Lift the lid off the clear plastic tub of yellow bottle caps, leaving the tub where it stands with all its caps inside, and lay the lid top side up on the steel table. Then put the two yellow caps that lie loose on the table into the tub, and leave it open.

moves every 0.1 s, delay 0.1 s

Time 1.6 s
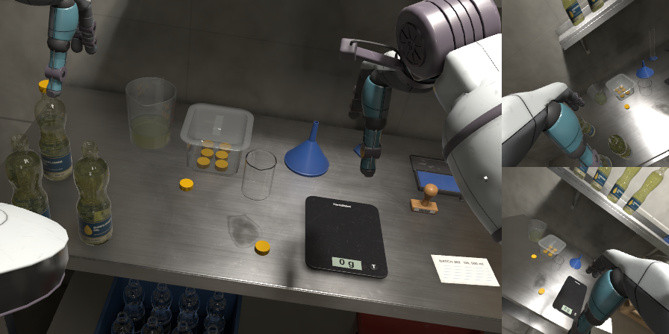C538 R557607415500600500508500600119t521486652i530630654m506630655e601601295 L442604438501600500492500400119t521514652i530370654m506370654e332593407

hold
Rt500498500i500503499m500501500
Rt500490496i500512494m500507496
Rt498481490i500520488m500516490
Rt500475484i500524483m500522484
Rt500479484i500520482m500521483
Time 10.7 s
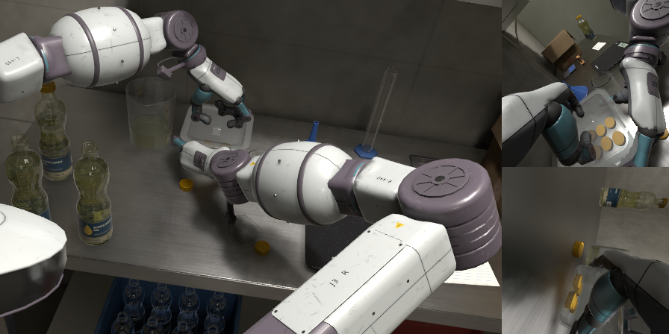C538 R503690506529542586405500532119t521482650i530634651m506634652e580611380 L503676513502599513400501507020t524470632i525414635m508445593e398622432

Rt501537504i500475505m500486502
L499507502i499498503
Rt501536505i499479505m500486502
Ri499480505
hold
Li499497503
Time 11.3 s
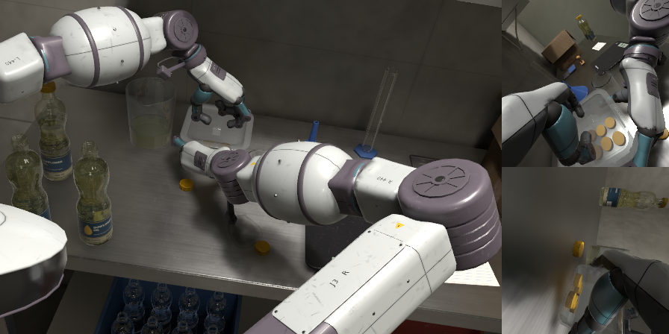C538 R503690506529542586405500532119t521484650i530630653m506633652e580611380 L503675513502599513400501507020t524470633i525414635m508445593e398622432

Lt500498500i500501502
L500506502t500495500i500505501
L500504502i501505500
L499504502i501505500
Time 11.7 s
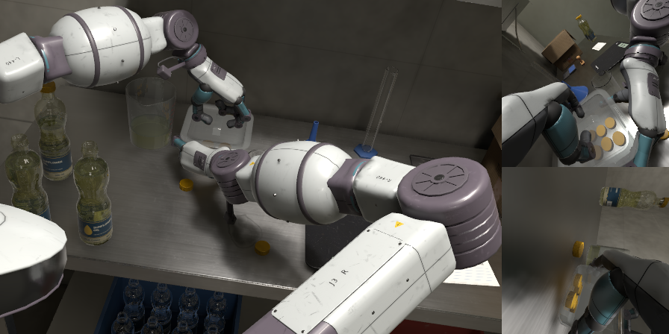C538 R503690506530542586406500533119t521484651i530630653m506633652e580610380 L503675513502599513400501507015t524466634i526417635m508445593e398622432

Lt500498500i501505500
hold
Lt500498500i500504501
Lt500498500i500504501
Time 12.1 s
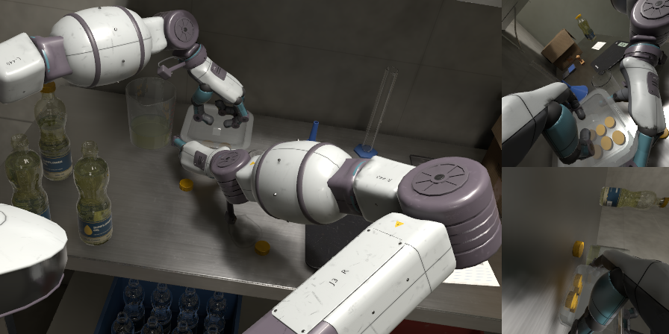C538 R503690506530542586405500533119t521484651i530630653m506633652e580610380 L503676513502599513400501507010t524464634i527422635m508445593e398622432

Lt500497500i500504501
Lt500497500i500504501
Lt500496500i501504501
Lt500500499i500501500
L499502501t501497497i501503498m500500497
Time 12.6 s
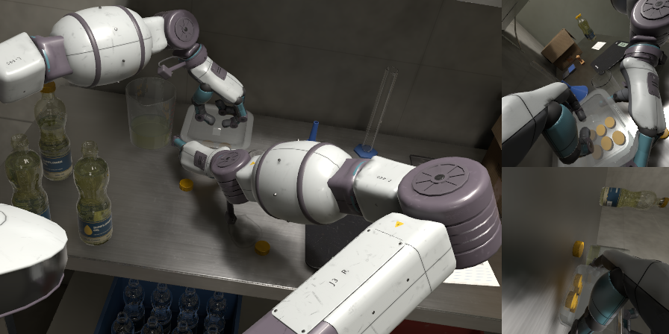C538 R503690506530542586405500533119t521484651i530630653m506633652e580610380 L503675513501599513400500507005t524462634i527426635m508445593e398622432

L499500501t501493496i501506496m500501496
L499496501t501492496i501507496
L500492501t500492497i501509496m500500496
L500490500m501500496
L500490500t500496499i501506498m501500496
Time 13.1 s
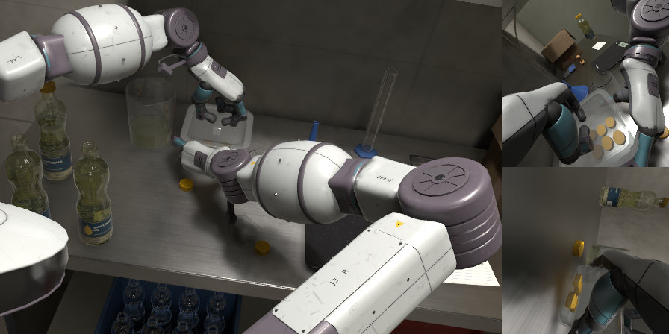C538 R503690506529542586405500532119t521484651i530630653m506633652e580611380 L503674513501599513400500507001t525458632i527428634m508446588e399621432

L500486500t500498500i501503499m500500496
L500484499t499499499i500502499
L500485499m500499499e501497499
Rm500485502 L500484501t500497499i500503499e502499499
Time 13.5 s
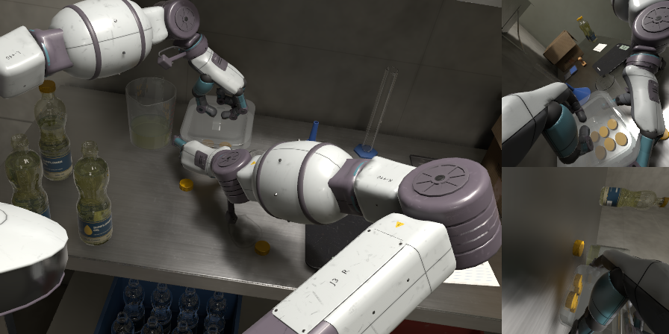C538 R503690506529542586405500532119t521484651i530630653m506633652e580611380 L503668513501599514400500507001t524459633i527429634m509446583e399619431

L501486501e505496499
L501493500
hold
hold
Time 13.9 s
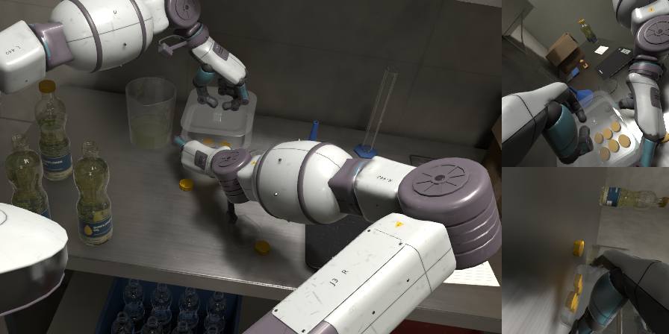C538 R503690506529542586405500532119t521484651i530630653m506633652e580611380 L503663513501599514400500507001t524459633i527429635m509445584e400618431

Lm500500501
Lm500500502
Rt501528505i500484504m500487502 L499499500
R500501500t500510503i500494502m500495501 L493491502
Rt500499500i500501500m500501500 L484481504
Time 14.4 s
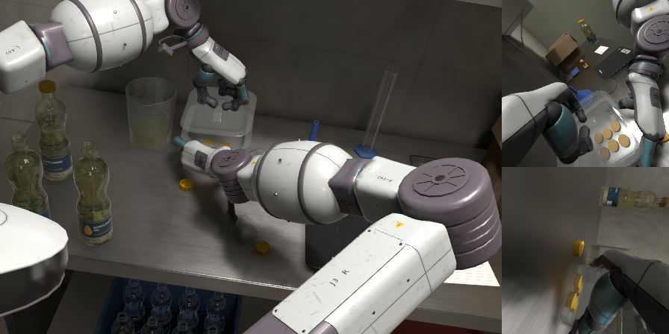C538 R503690506529542586405500532119t521484651i530630653m506633652e580611380 L502663513501599514400500508001t524459633i527429635m509445585e399617431

R500500500 L471477508499500500500
R500499499i500501499m500501499 L459479513
R495499491t500501500i500500499m500501498 L452488518498500500500e483499499
R488499481t500499500i500502498m500503498 L450498520e484502500
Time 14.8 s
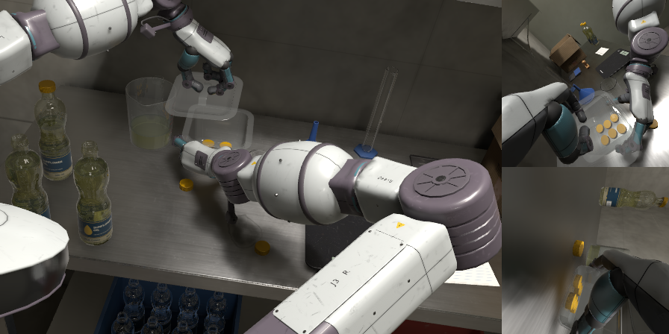C538 R503690506529542586405500532119t521481650i529632652m506634652e581610379 L489654518501599513400500508001t524459633i527429635m509445586e393616431

R479497471t500495498i500507496m500507496 L448502518e481504502
R472493466t501493496i500509495m500508496 L447502514499500500500e477505502
R471489469497503502500t501496497m500505497 L445501511498500500500e476504500
R474487477493506505500t501499498i500502499m500501499 L445500508498500501500e475502498
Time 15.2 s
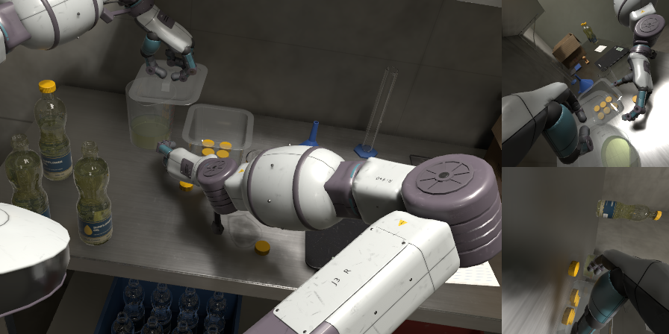C538 R493688493529543586405499533119t521477648i530639647m506642648e578605378 L466655526502599511400501508001t524459633i527429635m509445586e383617431

R480487487488509509500t500501500i500499501m500498501 L446499504e469501497
R486488493485512512500i500498502m500498502e486482503 L446498502498500501500e469501495
R489488497484513513500i500498502m500497502e495494502 L445497501498500500500e470500495
R491491497484513513500t500501500e498501503 L447498500498500500500e471501494
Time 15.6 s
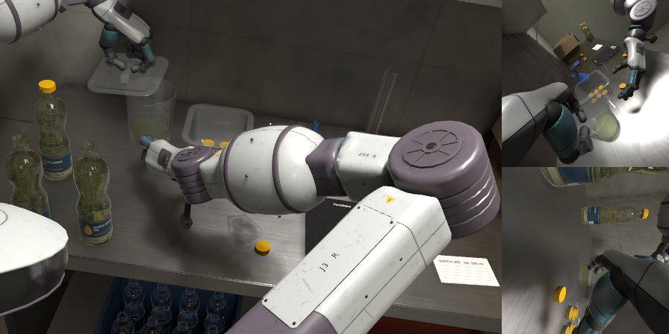C538 R484684488533561572412492547119t522477647i530639648m506641648e573597380 L442654528501600509400500508001t524459633i527429635m509445586e369618430

R492491498484512513500e498500502 L448504499e471503494
R492491498484512513500e498501502 L451513499498500501500e472508495
R492490498484513513500e498502503 L465530499e475515498
R493491499484513513500e496498503 L482545500498500500500e482521499
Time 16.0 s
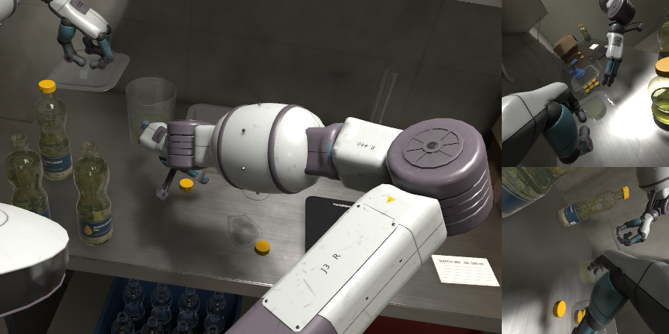C538 R481681485529582549424488565119t522478647i530638649m506639649e572597381 L420658529501600507400500508001t524459633i527429635m509445586e356621429

R494492499484513513500e494494502 L494554501e487524501
R494491499484513513500 L499555501e490526502
R493490498484513513500 L500553499e492525503
R491489497485513513500 L500549499e494522502
